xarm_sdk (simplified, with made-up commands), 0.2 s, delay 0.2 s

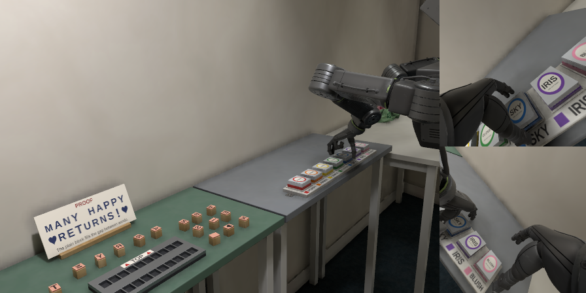R 418 -246 152, 0 0 -100, 98 20 0, 80, tips 12 -7 104, 20 85 106, 5 85 105, -8 33 56, -18 33 50. L 434 -86 41, 0 0 -100, -100 -3 0, 77, tips 12 4 104, 20 -84 105, 5 -86 105, -8 -34 50, -18 -34 45. Base. Camera -230 1364 555, 64 -71 -29, -75 -66 -5
right.set_servo_cartesian([417.5, -245.9, 151.8, 179.8, 0.0, 101.6])
right.set_gripper_position(842)
right.move_thumb(12.4, -7.1, 104.3)
right.move_index(19.7, 85.2, 105.6)
right.move_middle(5.4, 85.4, 105.4)
right.move_ring(-8.2, 33.5, 55.6)
right.move_little(-17.7, 33.3, 49.6)
left.set_servo_cartesian([433.9, -85.9, 41.0, 180.0, 0.2, -88.5])
left.set_gripper_position(810)
left.move_thumb(12.3, 4.4, 104.0)
left.move_index(20.4, -84.5, 105.3)
left.move_middle(5.3, -85.5, 104.9)
left.move_ring(-8.4, -34.4, 50.1)
left.move_little(-18.3, -34.0, 45.4)
base.move(0.0, 0.0, 0.0)

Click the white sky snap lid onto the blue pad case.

right.set_servo_cartesian([417.5, -246.0, 151.6, 179.8, 0.0, 101.5])
right.move_thumb(12.6, -6.7, 104.2)
right.move_index(19.7, 85.2, 105.7)
right.move_middle(5.2, 85.1, 105.4)
right.move_ring(-8.2, 33.5, 55.8)
right.move_little(-18.3, 33.4, 48.9)
left.set_servo_cartesian([432.5, -51.7, 108.3, 180.0, 0.2, -90.9])
left.set_gripper_position(848)
left.move_thumb(12.5, 6.6, 103.9)
left.move_index(19.4, -85.8, 105.2)
left.move_middle(5.2, -86.2, 104.9)
left.move_ring(-8.4, -34.1, 53.3)
left.move_little(-17.5, -32.4, 48.8)
base.move(0.1, 0.0, 0.0)
